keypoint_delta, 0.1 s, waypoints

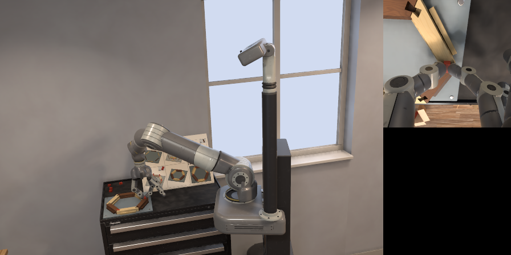R -324 954 1842, 3 100 0, 98 -3 17, 1, tips 0 -14 176, 30 95 176, 0 11 178, -30 102 174. Base. Camera 1007, -2 30 95, 100 7 0

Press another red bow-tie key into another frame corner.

R500496499494500501506500503t500496500i500500500m500504500r500500500
